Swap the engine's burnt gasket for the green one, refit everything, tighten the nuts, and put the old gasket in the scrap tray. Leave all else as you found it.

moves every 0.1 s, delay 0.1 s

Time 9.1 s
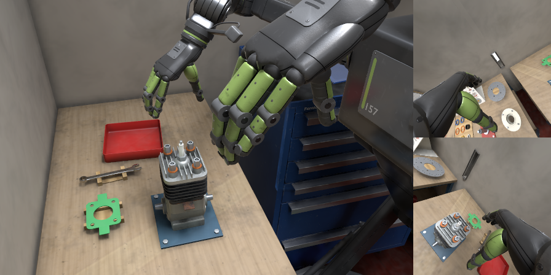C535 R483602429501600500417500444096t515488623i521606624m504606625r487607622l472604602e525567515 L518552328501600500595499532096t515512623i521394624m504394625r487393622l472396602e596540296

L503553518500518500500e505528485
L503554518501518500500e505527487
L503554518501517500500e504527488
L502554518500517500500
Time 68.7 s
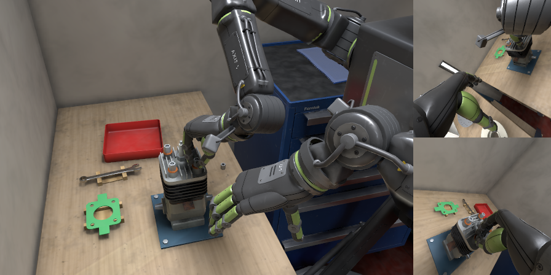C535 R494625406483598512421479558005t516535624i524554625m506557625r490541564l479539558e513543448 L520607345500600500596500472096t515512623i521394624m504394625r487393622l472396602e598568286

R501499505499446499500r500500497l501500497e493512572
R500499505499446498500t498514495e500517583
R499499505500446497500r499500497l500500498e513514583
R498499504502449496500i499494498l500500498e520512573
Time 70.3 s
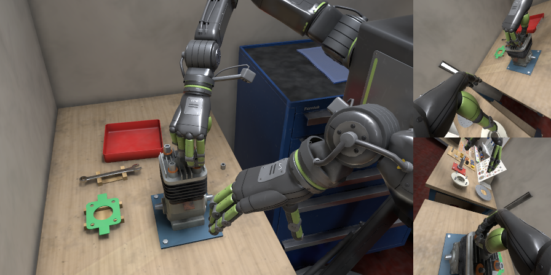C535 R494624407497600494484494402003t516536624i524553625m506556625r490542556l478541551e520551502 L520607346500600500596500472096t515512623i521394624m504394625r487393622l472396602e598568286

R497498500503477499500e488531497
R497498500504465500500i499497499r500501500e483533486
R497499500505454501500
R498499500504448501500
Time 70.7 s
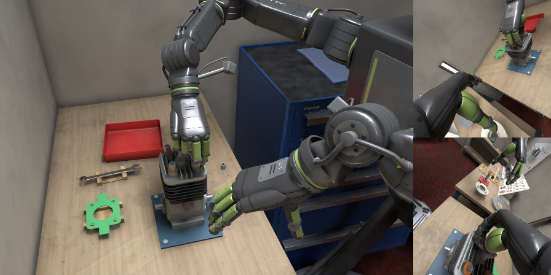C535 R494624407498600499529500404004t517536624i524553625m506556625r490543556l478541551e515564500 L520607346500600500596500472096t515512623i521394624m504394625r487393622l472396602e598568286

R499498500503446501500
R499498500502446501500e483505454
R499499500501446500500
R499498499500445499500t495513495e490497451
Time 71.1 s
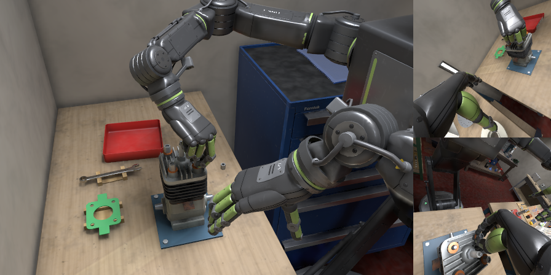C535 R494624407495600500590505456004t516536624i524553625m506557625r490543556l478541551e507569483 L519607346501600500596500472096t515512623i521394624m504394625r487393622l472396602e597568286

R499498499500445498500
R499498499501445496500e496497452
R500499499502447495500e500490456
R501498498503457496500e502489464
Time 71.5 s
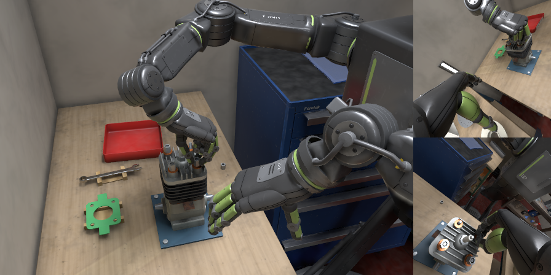C535 R494624407498600497596503528004t515536624i524553625m506558625r490543556l478541551e504568464 L519607346501600500596500472096t515512623i521394624m504394625r487393622l472396602e598568286

R502498498503469497500e504487473
R502498499502484498500
hold
hold
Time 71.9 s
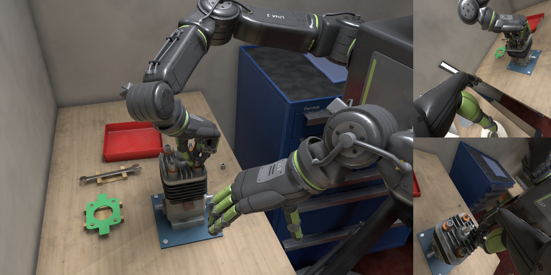C535 R493625407502600501572498570004t515536624i524553625m506557625r490543556l478541551e505563453 L519607346501600500596500472096t515512623i521394624m504394625r487393622l472396602e598568286

R502498500500500500500
hold
Rt498510497i499498499m500492497
R502498500500502500500t499503499i500499500m500497499
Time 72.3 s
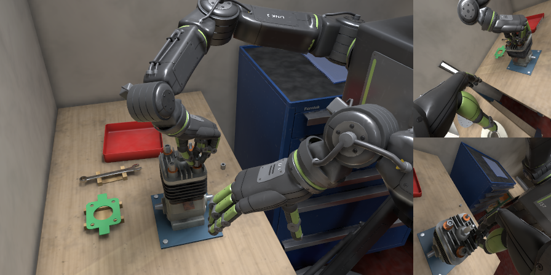C535 R493625407502600501571498570004t515536624i524553625m506558626r490543556l478541551e505563453 L519607346500600500596500472096t515512623i521394624m504394625r487393622l472396602e598568286

Rt500499500i500501500m500501500
R502499500499502500500t500497500i500503500m500503500
R502499500499504500500t500496500i500505500m500505500
R502499500499513501500e500498504
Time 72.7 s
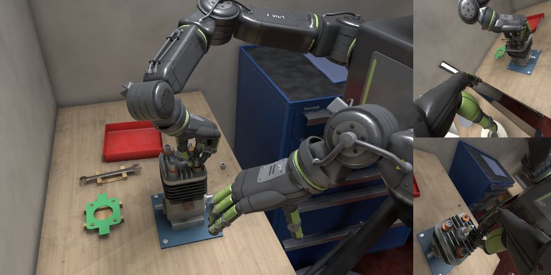C535 R494624407502600500573499568009t515534624i524555625m506560626r490543556l478541551e505563454 L519607346500600500596500472096t515512623i521394624m504394625r487393622l472396602e598568286

R502499501499524502500i500503500
R501499502498538504500t500500499i500501500
R501499502498549504500i500503500r500500501l500500501e500500534
R501499502499554503500t500501500r500499502
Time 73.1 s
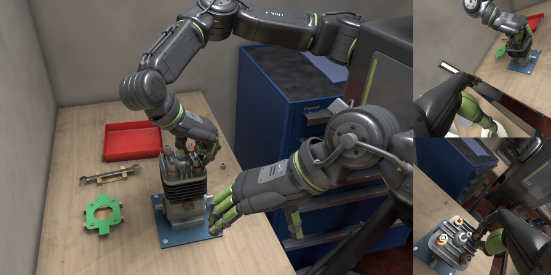C535 R494624406498600499592502539014t515531624i524559625m506563626r490543556l478541551e505563460 L520607345500600500596500472096t515512623i521394624m504394625r487393622l472396602e598568286

R501499501499555503500t500500501e505496541
R501499500499555502500i500502500r500498504l501498503
R501498500499554500500t500499500r500499505l500499502e511495542
R501499501498554498500l501498505
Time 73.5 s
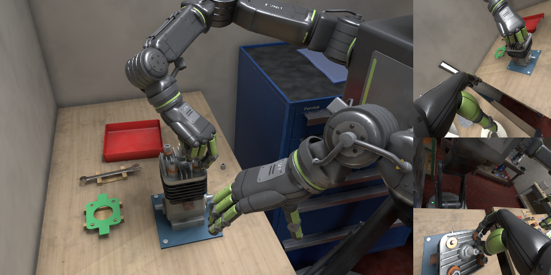C535 R493624407495600501586505449016t515532624i524562625m506563626r490541560l478540553e507561478 L519607346501600500596500472096t515512623i521394624m504394625r487393622l472396602e598568286

R500499501497554498500r500500503
R500499502496551498500m500500499r500500502l501499504
R501499502495548499500r500500502
R502499501495539499500r500500502l500500502
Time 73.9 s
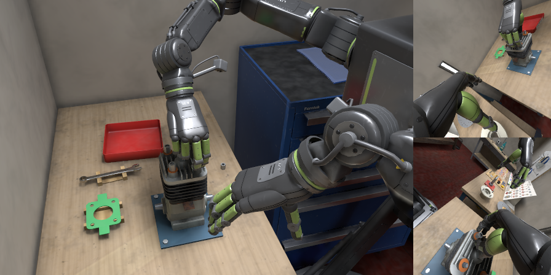C535 R493624407499600499524499403017t515531624i524562625m506563625r490541564l479539558e514559496 L519607346500600500596500472096t515512623i521394624m504394625r487393622l472396602e598568286

R502498500496527500500
R501499499497520500500r500499501e508482501
R501499499498518500500
R502499500498518501500
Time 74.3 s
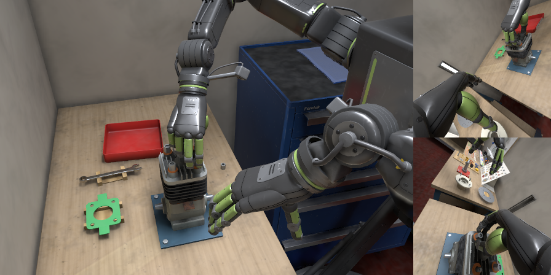C535 R493624407499600494487493401017t515531624i524562625m506563625r490541565l478539559e519553502 L519607346501600500596500472096t515512623i521394624m504394625r487393622l472396602e598568286

R502499501498518501500e507475491
R502499501498518500500e504484494
R502499501498518500500e500501500
R501500500498518501500
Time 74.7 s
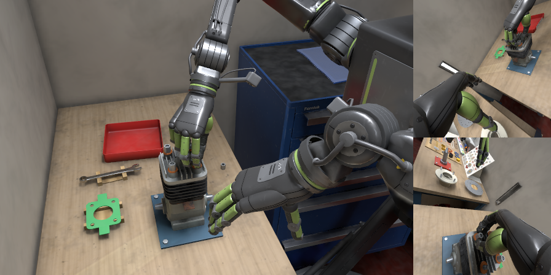C535 R494624407496600491458490410017t515531624i524562625m506563625r490540566l478539559e522543499 L520607346500600500596500472096t515512623i521394624m504394625r487393622l472396602e598568286

R500500500498518502500e494524510
R501498500498518502500
R501498501498517502500e494520504
R502499500498522502500e490521498
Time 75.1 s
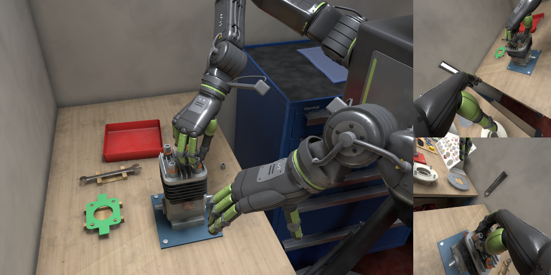C535 R494624407492599490436487424017t515531624i524562625m506563625r490540566l478539559e521551503 L519607346501600500596500472096t515512623i521394624m504394625r487393622l472396602e598568286

R502500500498533503500
R502499499497542504500
R502498498498549505500e474492436
R502500498499553504500e477489421
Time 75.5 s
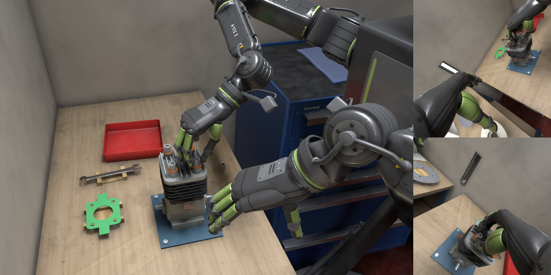C535 R494624408484598492407482468017t515531624i524562625m506563625r490540566l478539559e514556495 L519607346500600500596500472096t515512623i521394624m504394625r487393622l472396602e598568286

R501500497501555503500e484493419
R501499498502555502500e495490423
R501499499502555500500e505484432
R500499503500556499500m499501501e512481444
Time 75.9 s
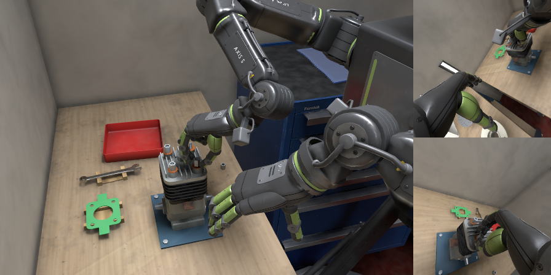C535 R494625406481598509413479545016t515530624i524562625m507561624r490540566l478539559e508552461 L519607345501600500596500472096t515512623i521394624m504394625r487393622l472396602e598568286

R499498503497556498500e508494461
R498498501496554498500
R498499501496544498500e498513488
R499500501497531499500e502502491
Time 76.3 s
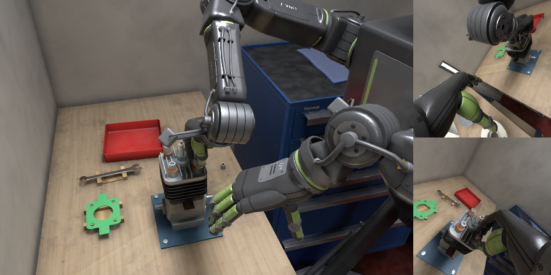C535 R494625407495599515475484595017t515531624i524562625m506563625r490540566l478539559e510550444 L520607345500600500596500472096t515512623i521394624m504394625r487393622l472396602e598567286

R501499501498517499500
hold
hold
hold
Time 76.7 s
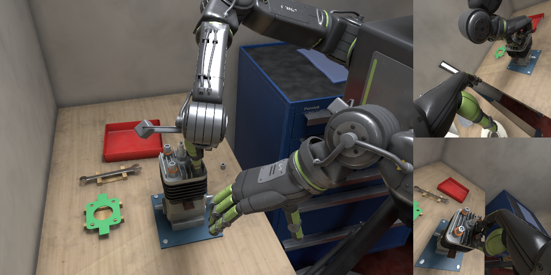C535 R494625406500599514496486599017t515531624i524562625m506563625r490540566l478539559e511551442 L520607345500600500596500472096t515512623i521394624m504394625r487393622l472396602e598568286

Rt500504500i500496500m500495500
R500499501500499501500
R500499501500498501500i500495500m500495500
R501499502500496500500t500504500i499495500m500495500e502496498
R501499502501487500500t500499500i500495500m500499499
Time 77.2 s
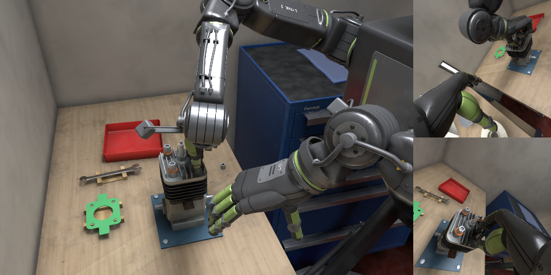C535 R494625406499599514494486599010t515534624i524559625m506559626r490540566l478539559e511551442 L519607345500600500596500472096t515512623i521394624m504394625r487393622l472396602e598568286

R501499501503476501500i500495500
R502499501503462501500i500495500
R503499501503451502500t500505499i499499499m500497499
R503499502503447502500t501512497i498498498m500494498r500501498l501501498e505480521
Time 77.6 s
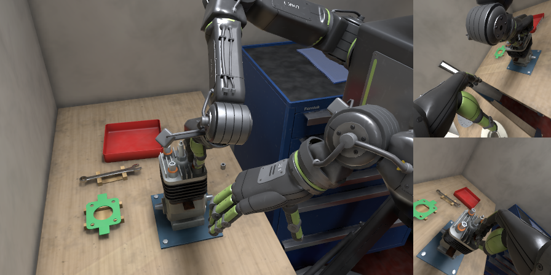C535 R494625406494599515468483593009t515532624i524554626m506558625r490540566l478539559e512547443 L520607345500600500596500472096t515512623i521394624m504394625r487393622l472396602e598568286

R502499503502446502500t501516495i498495497m500492497r500500497
R501499504500446501500l501500497e498495551
R501499504499446499500r500500497l501500498e493513572
R500499504499446498500r500500497l500500498e500518582
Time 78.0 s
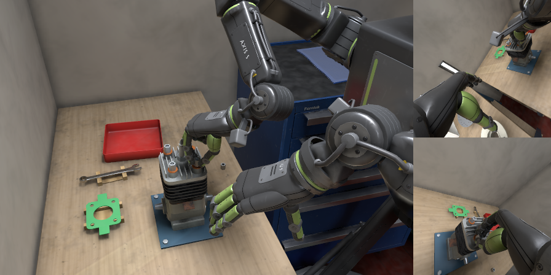C535 R494625407480598506407479531005t516535624i523554625m506556625r490540563l479540557e513540458 L520607345500600500596500472096t515512623i521394624m504394625r487393622l472396602e598568286

R499499504500446497500l500500498e513515582
R499499503502449496500r500500497l500500498e520512572
R498499503503452495500e522506554
R498499502502462496500r500501497l500501498
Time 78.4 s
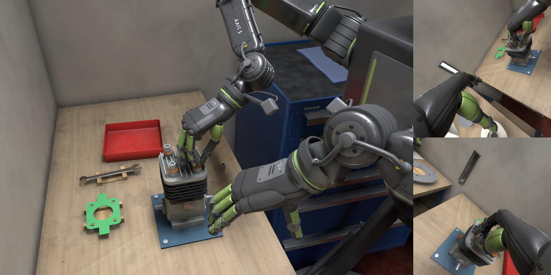C535 R494624407485599492413483453004t517536624i524554625m506556625r490540560l479539555e516546492 L519607346501600500596500472096t515512623i521394624m504394625r487393622l472396602e598568286

R498499501501475498500e511492511
R499499501501482498500
R499499501502483498500r500501498l500501498e504490497
R499499501502484499500
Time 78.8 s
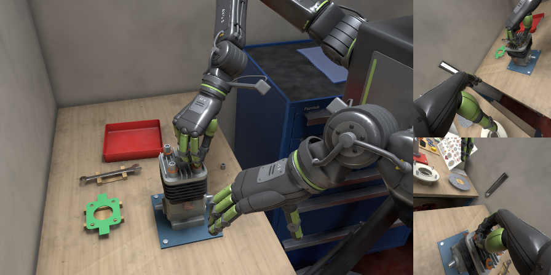C535 R494624407492599490440487421004t517536624i524555625m506556625r490541558l478540553e522543499 L519607346501600500596500472096t515512623i521394624m504394625r487393622l472396602e598568286

R499499501502484499500t499512497r500501499e499502500
R499499500502483499500t499509497i499495498m500496498r500501499l500501499e496511505
R499499500502481499500t499510497i499494498m500495498r499502499
R499499500503479499500t499513496e490533510
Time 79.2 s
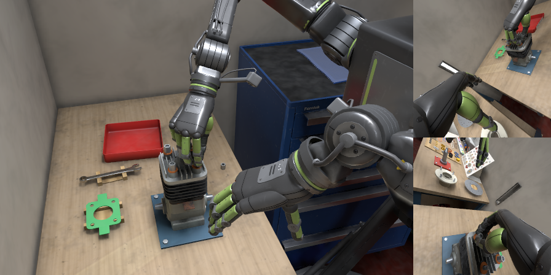C535 R494624407496600491461491408004t517536624i524554625m506555624r490542556l478541551e522544500 L520607345500600500596500472096t515512623i521394624m504394625r487393622l472396602e598568286

R500499500503478500500t499514495
R500499501503479500500e490532503
R500499500503476500500i498494497m499495498e488531497
R500499500504464500500e483532486
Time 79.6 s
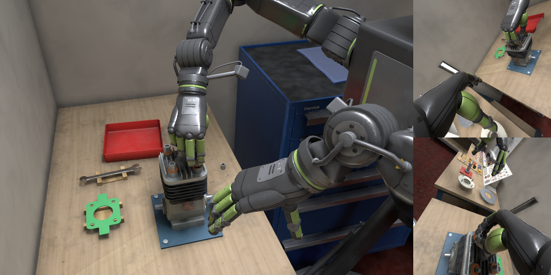C535 R493624407499600495494495400004t517536624i524554625m506555625r489543555l478542550e518557502 L519607346500600500596500472096t515512623i521394624m504394625r487393622l472396602e598568286

R500499500505453501500
R500499500505448502500
R501499500504445503500
R501499500502444502500t498512496i498492497e483504453
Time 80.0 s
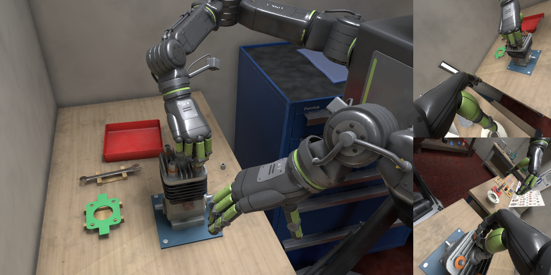C535 R493624407498600501556502417003t517537624i524555625m505555624r489543555l478542550e510567492 L519607346500600500596500472096t515512623i521394624m504394625r487393622l472396602e598568286

R501499501501445500500
R500499501501445499500e490500452
R500499501501445499500e493496452
R500498501502445497500
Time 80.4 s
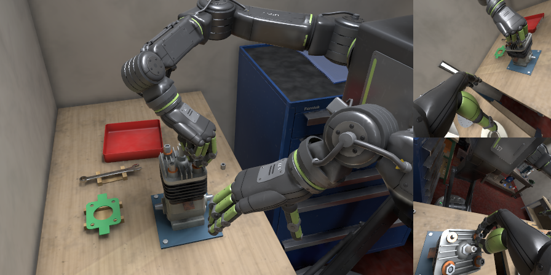C535 R494624407495600499597504475003t517536624i524555625m505555624r489543555l478542550e505569473 L519607346501600500596500472096t515512623i521394624m504394625r487393622l472396602e598568286

R500498501503446496500e500492456
R500499501503456496500e503486465
R500498501503469498500e504486475
R501498501502483499500
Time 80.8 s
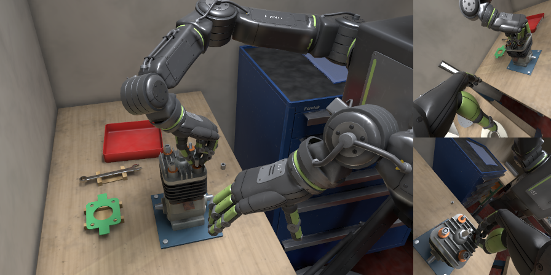C535 R494624407501600498585500553003t516536624i524554625m505555625r489543555l478542550e504565456 L519607345501600500596500472096t515512623i521394624m504394625r487393622l472396602e598568286

Rt498508498i498495499m501497499
Rt499509497i498494498m501496498
Rt499508497i498495498m501497498
hold
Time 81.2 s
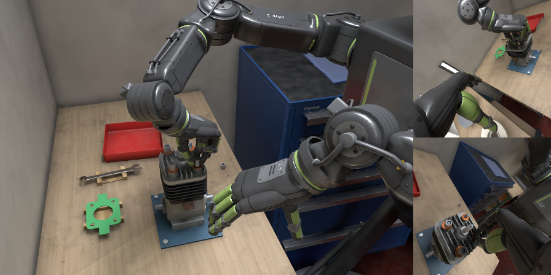C535 R494624407503600501572498570004t516536624i524555625m506555625r489543555l478542550e505563453 L519607345500600500596500472096t515512623i521394624m504394625r487393622l472396602e598568286

Rt499510497
Rt500505498i499497499m500498499
Rt500500501i500499500m500500501
R500499501500501501500t500498500i500502500m500502500
R500499501500502501500t500496500i500504500m500504500
R501499502499508501500t500496500i500505500m500505500
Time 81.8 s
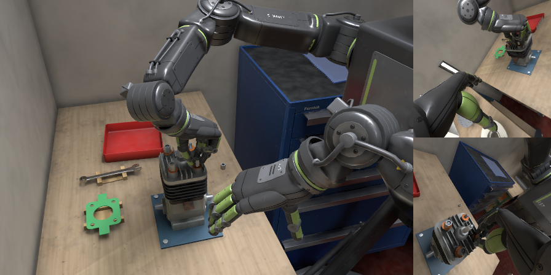C535 R494624407502600501572498569007t516534625i524556625m506556625r489543555l478542550e505563453 L520607345500600500596500472096t515512623i521394624m504394625r487393622l472396602e598568286

R501499502498518501500t500497500i500503500e499499509
R501500502498531503500t500499500m500502500
R501499502498544504500i500502500m500502500r500499502l500499501e500499529
R502499502498552504500t499500500r500498506l501498505
